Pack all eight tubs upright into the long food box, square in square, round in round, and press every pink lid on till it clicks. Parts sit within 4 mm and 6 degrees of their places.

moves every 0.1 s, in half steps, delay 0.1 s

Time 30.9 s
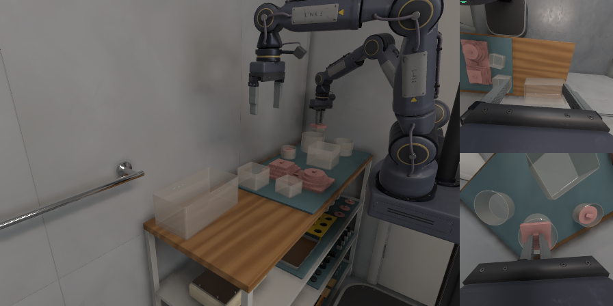C520 R617591613500600501407500464011e650493553 L526539448500600500437500422110e597478414

R447500400499490501500
R448502401499490501500
R448502401500492500500
R448502401499492499500
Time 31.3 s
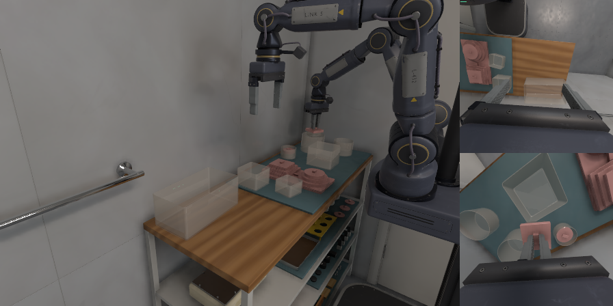C520 R605591593499600500410500457011e648489543 L526539448500600500437500422110e597478414

R448502398499490499500e476494449
R448502401499490501500e476496449
R448502401499490501500
R448502401500490500500
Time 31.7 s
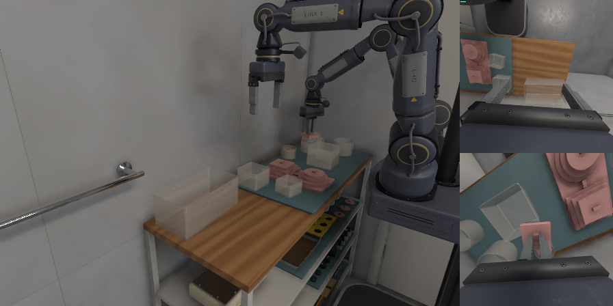C520 R594592572500600500413500451011e644487533 L526539448500600500437500422110e597478414

R450502403500490500500
R448502401499490501500
R448502398499490501500
R447502400500490500500
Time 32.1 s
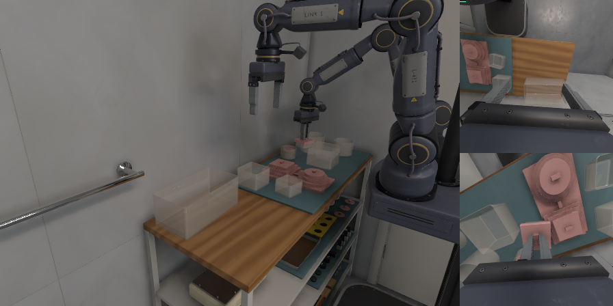C520 R583593552500600500416500445011e639488523 L526539447500600500437500422110e597478414

R448502401500490500500
R448506401499490501500
R450510403499492501500
R452516408500492500500
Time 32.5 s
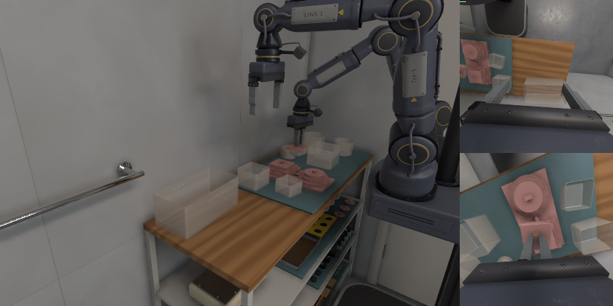C520 R571593531500600500420500439011e634491513 L526539447500600500437500422110e597478414

R457520417500492500500
R470526440499494501500
R483526467
R496518487499498501500
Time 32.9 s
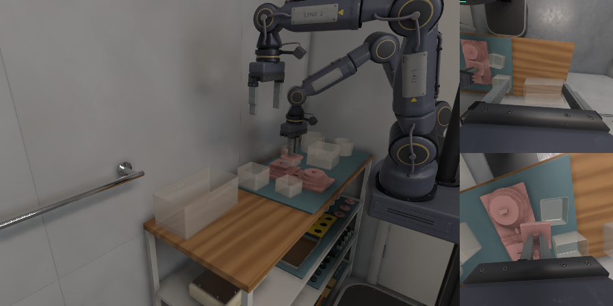C520 R562598514501600500424501435011e627497505 L526539447500600500437500422110e597478414

hold
R503498500
hold
hold
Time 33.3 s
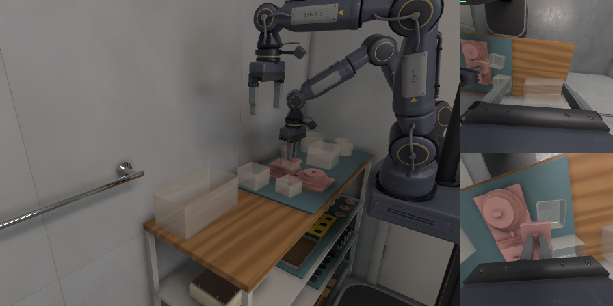C520 R561600512500600499424500435011e626498504 L526539447500600500437500422110e597478414

hold
R501494489
R496492471501500501500
R493500450e496512463
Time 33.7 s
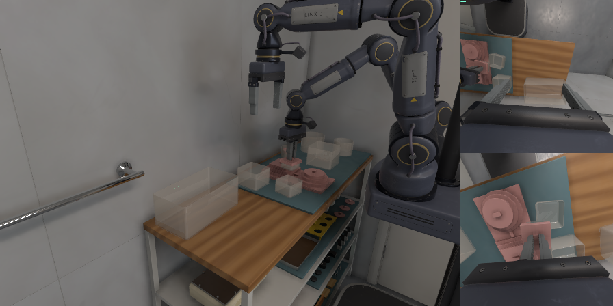C520 R561600511500600499424500435011e626498504 L526539448500600500437500422110e597478414

R492514440
R491526449
R495536467
R499540487
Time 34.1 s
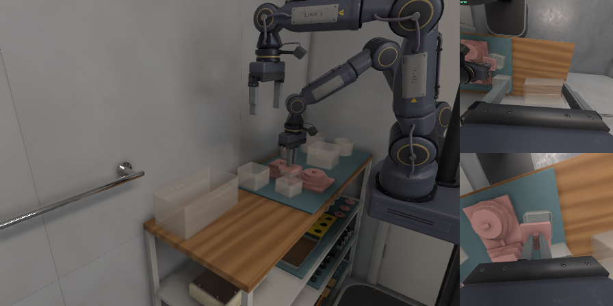C520 R558603500500600500424500435011e625501497 L526539447500600500437500422110e597478414

R502544496
R503546500
R503548500
R503542500
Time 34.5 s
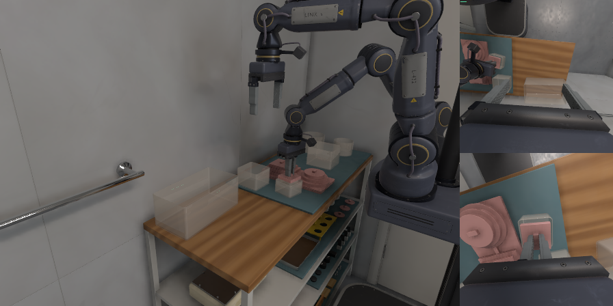C520 R558613499500600500424500435011e621506496 L526539447500600500437500422110e597478414

R503530500
R503516500
R503508500500500500510
R503502500500500500505
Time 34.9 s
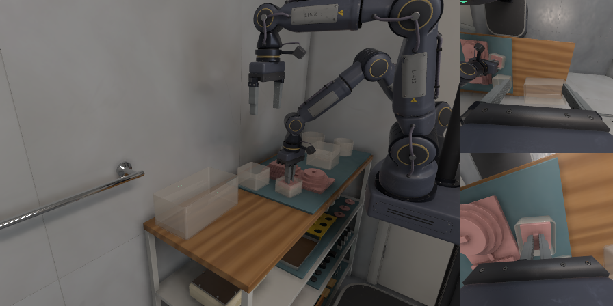C520 R558619499500600500424500435011e618510495 L526539447500600500437500422110e597478414

hold
hold
hold
hold
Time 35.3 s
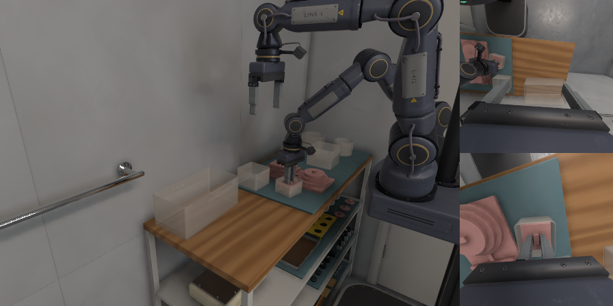C520 R558620499500600500424500435016e618510495 L526539447500600500437500422110e597478414

R503496500500500500512
R503488500
R501480501
R503484500
R503492500
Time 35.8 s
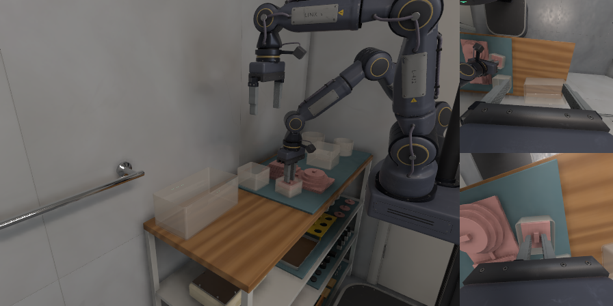C520 R558617499500600500424500435027e619509496 L526539447500600500437500422110e597478414

hold
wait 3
R514482509500480500500
R527466518500458500500
R541466528500438500500
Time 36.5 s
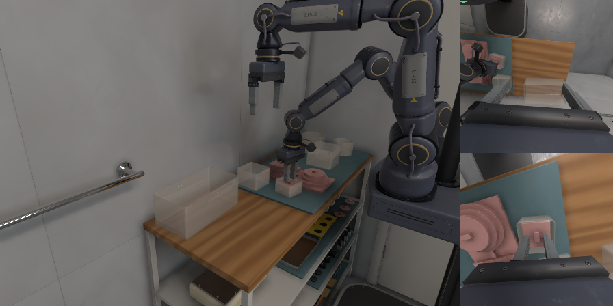C520 R559616500500600500427500431028e620507496 L526539447500600500437500422110e597478414

R549476531500424500500
R551484532500418500500
R552486534500418500500
R551490532500420500500
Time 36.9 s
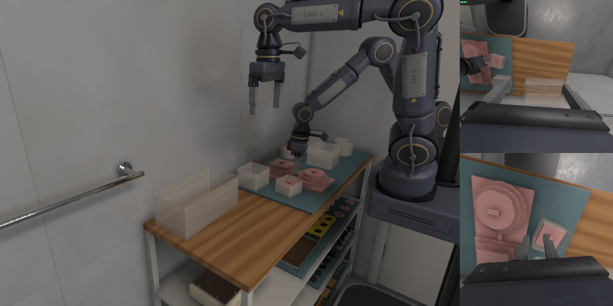C520 R568610506500600500471500404028e626498506 L526539447500600500437500422110e597478414

R552490534500416500500
R551492532501418499500
R551494532500418500500
R551496532500422500500
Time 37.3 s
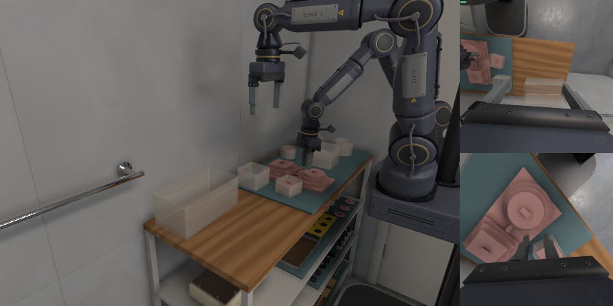C520 R578609512500600500529500404028e632493518 L526539447500600500437500422110e597478414

R545498532500428500500e523488541
R536502524501442499500e516492529
R523506514500462500500
R514504506500482500500
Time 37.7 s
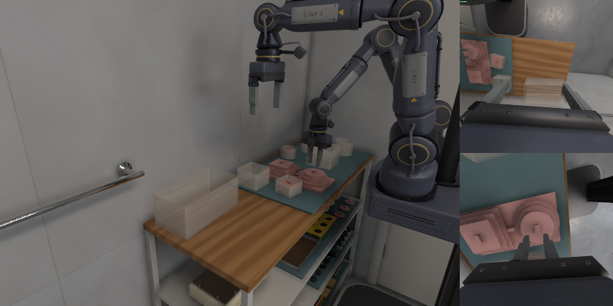C520 R587609519500600500572500431028e637490527 L526539448500600500437500422110e597478414

R507500502500494500500
R503498500
hold
R501502501
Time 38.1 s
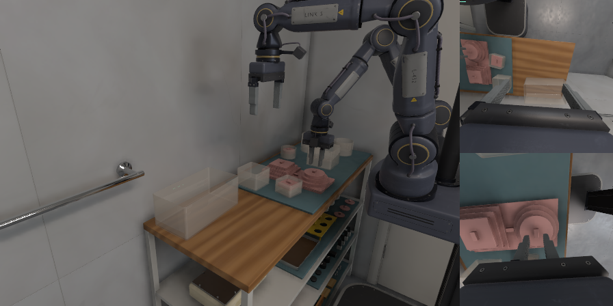C520 R588609519500600500578500438028e637490529 L526539447500600500437500422110e597478414

R503514500
R503528500
R503532500
R503528500
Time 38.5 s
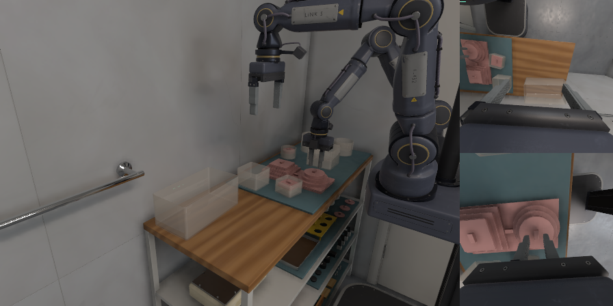C520 R588612519500600500578500438028e635492528 L526539447500600500437500422110e597478414

R503518500
R503510500
hold
hold
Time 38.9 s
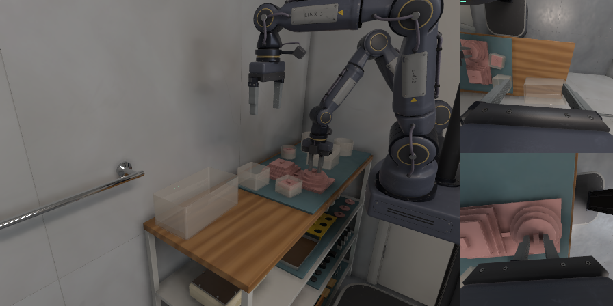C520 R588617519500600500578500438028e633494528 L526539447500600500437500422110e597478414

R503498500500500500472
hold
hold
hold
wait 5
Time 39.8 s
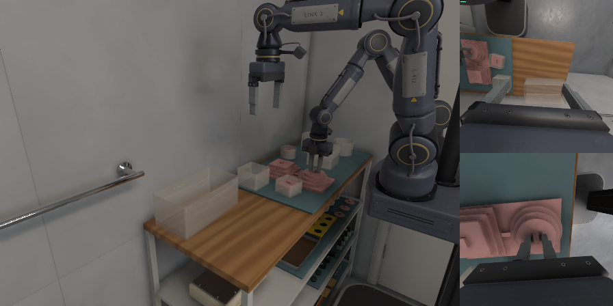C520 R588617519500600500578500438015e632494528 L526539447500600500437500422110e597478414

hold
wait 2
R501470510500504500500
R500444521500510500500
R496444547500522500500
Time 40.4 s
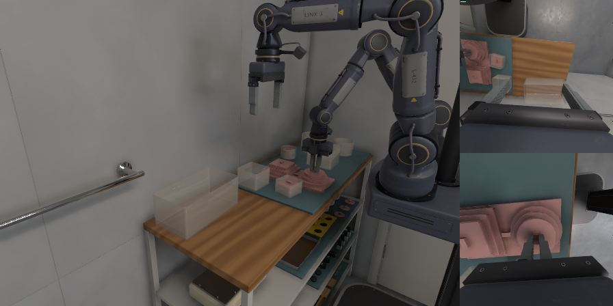C520 R588615520500600500578500437011e634493528 L526539447500600500437500422110e597478414

R495466569500532500500
R493480585500538500500
R494490586500540500500
R491494586501540501500
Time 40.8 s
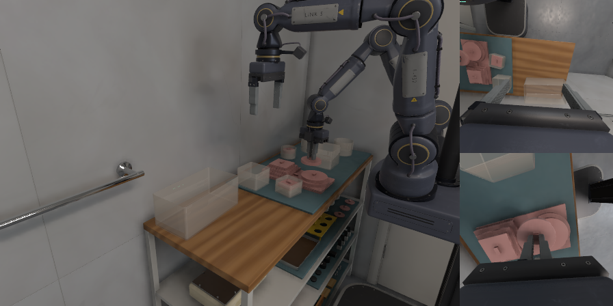C520 R587607533500600500563500422011e640490534 L526539448500600500437500422110e597478414

R493494585501538501500
R493496585500538500500
R493496585500538500500
R493498582500538500500
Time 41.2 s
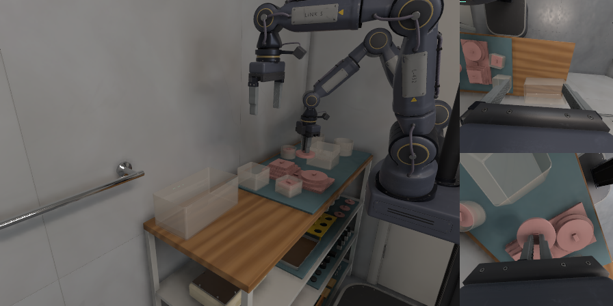C520 R585606551500600500538500408011e640492540 L526539447500600500437500422110e597478414

R494500573500534500500
R496504561501526501500
R498504540501518501500
R499502520
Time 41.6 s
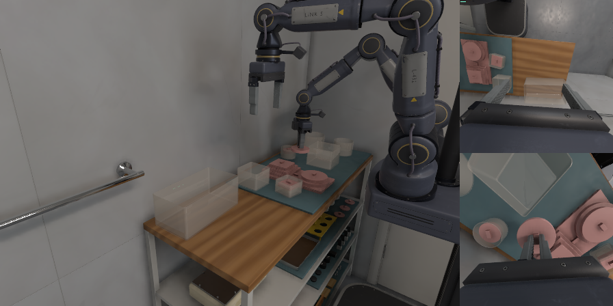C520 R583606566500600500515500401011e639496545 L526539448500600500437500422110e597478414

hold
R503500500500500500500
hold
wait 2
R498494518503500503500
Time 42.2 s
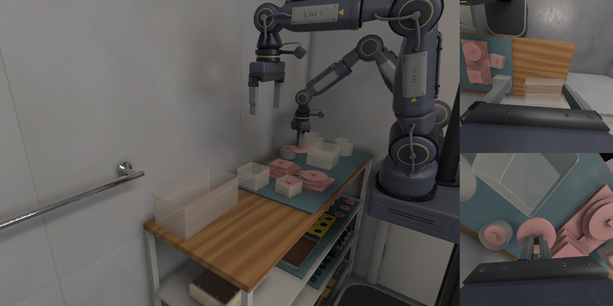C520 R583607569500600500511500401011e638497546 L526539447500600500437500422110e597478414

R495492542505500506500
R492496569507500510500
R490504584508500512500
R490510593509500513500
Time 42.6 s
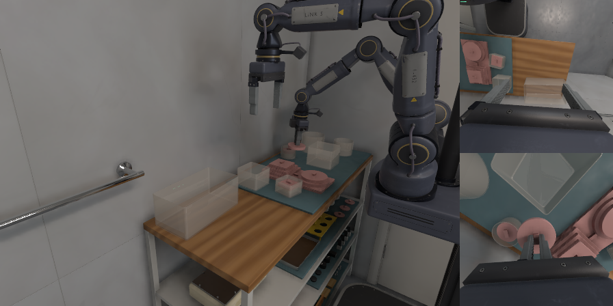C520 R581606579495600504511504401011e639498549 L526539447500600500437500422110e597478414

R489512586511500512500
R491514568508500509500
R493518546505500506500
R499518523
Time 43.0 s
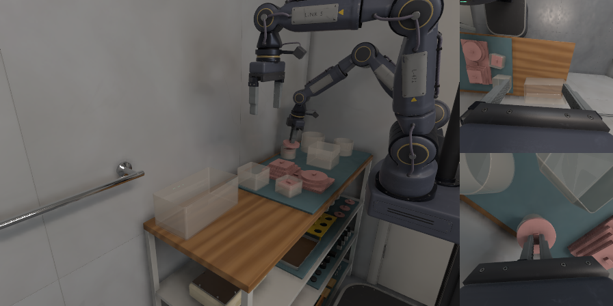C520 R579609595488599509510510401011e639503556 L526539448500600500437500422110e597478414

R501518507
R499512501501500501500
R497506503
R496500504
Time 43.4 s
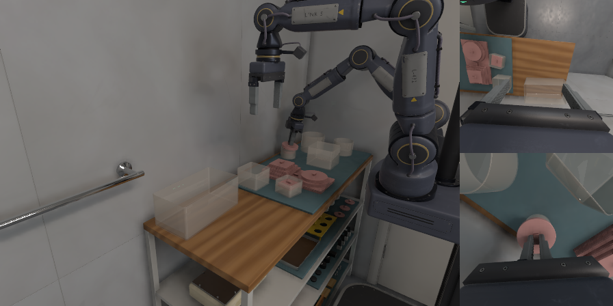C520 R578613597487599510510512401011e638506558 L526539448500600500437500422110e597478414

R496500504499500499500
R497502503493500493500
R499506501488500487500
R499506501485500484500
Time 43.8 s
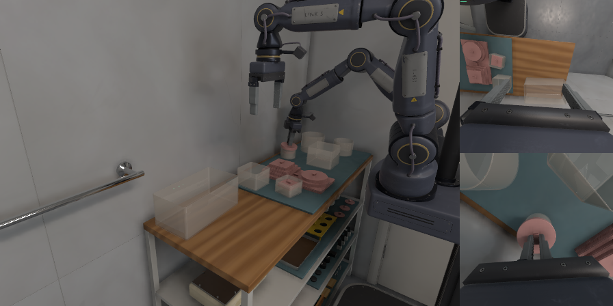C520 R577613598491599507511508401011e637508559 L526539448500600500437500422110e597478414

R501508501488500484500
R503512500
R501516499497500497500
R501516499
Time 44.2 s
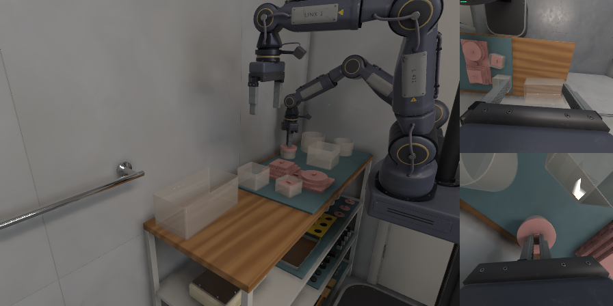C520 R577615598500600500511500401011e633515561 L526539448500600500437500422110e597478414

R501520499
R501520499
hold
hold
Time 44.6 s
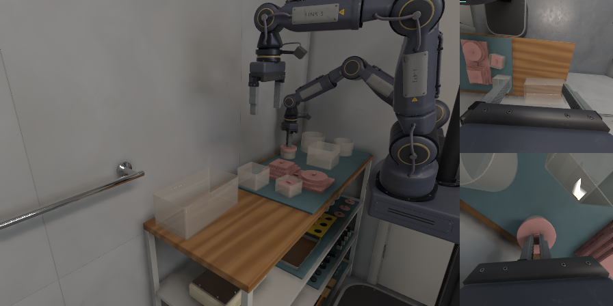C520 R577616598500600500511500401011e632516561 L526539447500600500437500422110e597478414

R506488497
R510452499501502501500e513466485
R523412501501504501500
R540392499500508500500
R564400502500512500500
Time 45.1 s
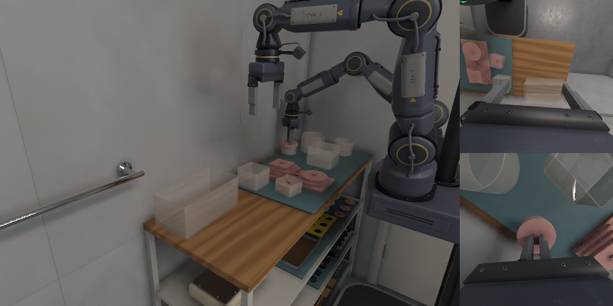C520 R578607598500600500510500400011e635510559 L526539448500600500437500422110e597478414

R581418503500516500500
R600438506500518500500
R610458505499520499500
R616474506499522499500
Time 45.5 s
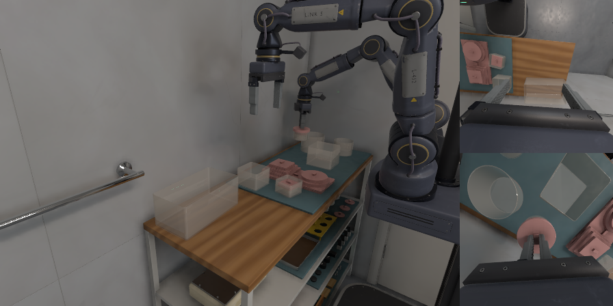C520 R594590599499600501499501400011e650495555 L526539448500600500437500422110e597478414

R616486506499522499500
R613496506500522500500
R602506505500520500500
R576516504500514500500
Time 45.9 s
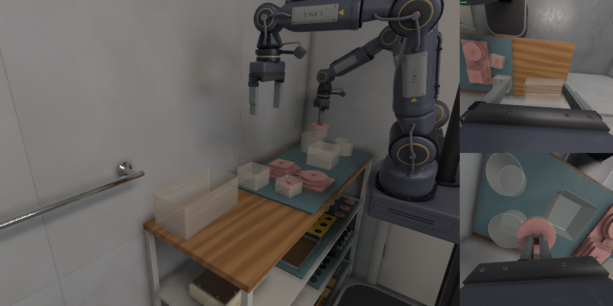C520 R617586600499600500483500401011e665486553 L526539448500600500437500422110e597478414

R545524502499508499500
R518518499
hold
hold
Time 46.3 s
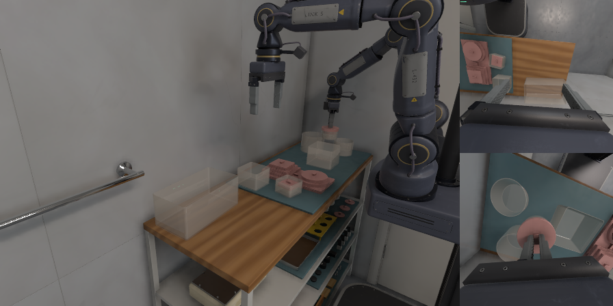C520 R628591601500600499476499403011e670485553 L526539448500600500437500422110e597478414

hold
hold
R518494508
R536490516
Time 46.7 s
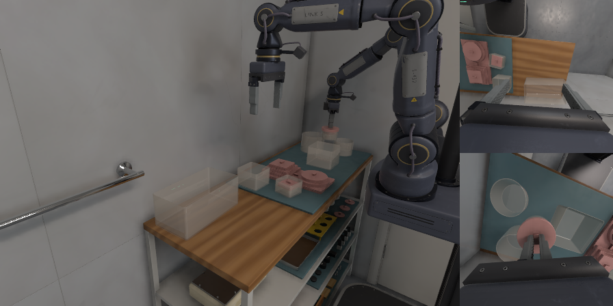C520 R628591601500600500476500403011e670485553 L526539448500600500437500422110e597478414

R560494527
R575500535
R584508540
R580516535
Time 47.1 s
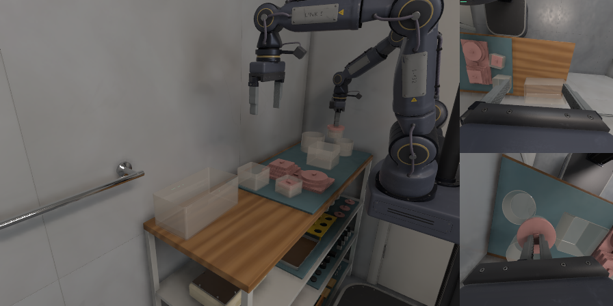C520 R639590606500600500476500403011e675485554 L526539448500600500437500422110e597478414

R565524527
R544532519
R522538510501500499500
R508540503
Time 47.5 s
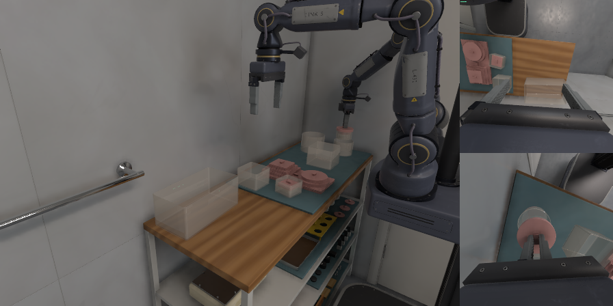C520 R652595612500600499476499403011e679487558 L526539448500600500437500422110e597478414

R501546499
R501550499
R501552499
R501548499e478522523
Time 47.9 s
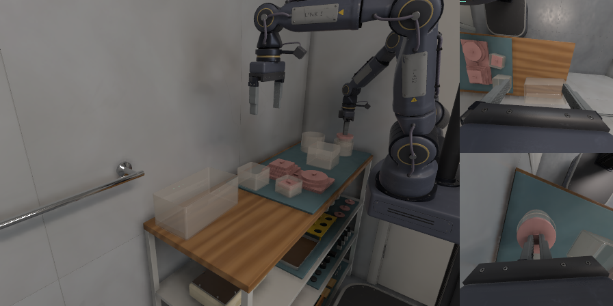C520 R653605613500600500476500403011e676490562 L526539448500600500437500422110e597478414

R501540499e479520519
R501528499
R501514499
R500506497500500500510
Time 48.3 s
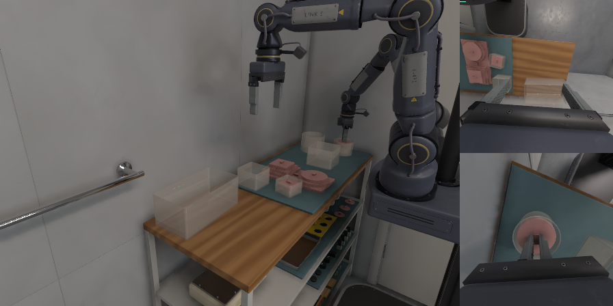C520 R653614613500600500476500403011e672495566 L526539448500600500437500422110e597478414

R500502497500500500505
hold
hold
hold
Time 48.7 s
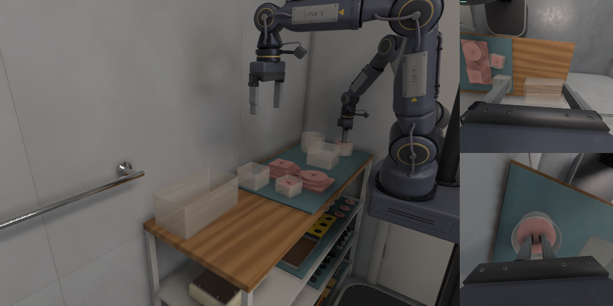C520 R653615613500600500476500403021e672495567 L526539448500600500437500422110e597478414

hold
R501496499500500500512
R501488499
R501482499
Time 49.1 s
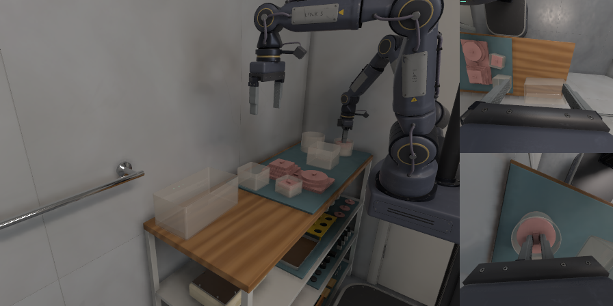C520 R653614613500600500476500403016e672495567 L526539448500600500437500422110e597478414

R501486499
R501492499
hold
hold
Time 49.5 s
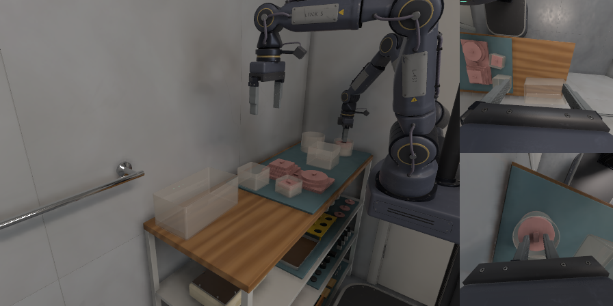C520 R653612613500600500476500403028e672494566 L526539448500600500437500422110e597478414

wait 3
R494472487501496501500
R482446471501490501500
R463440444500482500500
R446454419499474499500
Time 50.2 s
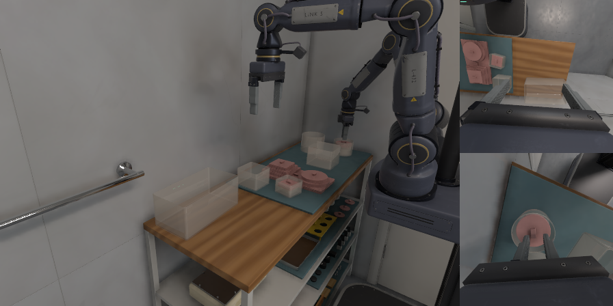C520 R651607610500600501480501402028e674490562 L526539448500600500437500422110e597478414

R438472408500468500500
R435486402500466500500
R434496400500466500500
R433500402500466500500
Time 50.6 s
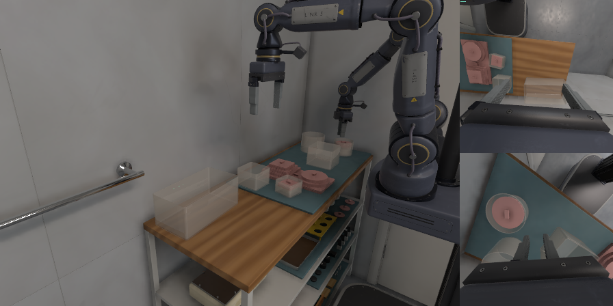C520 R639600592500600501500501400028e674484552 L526539448500600500437500422110e597478414

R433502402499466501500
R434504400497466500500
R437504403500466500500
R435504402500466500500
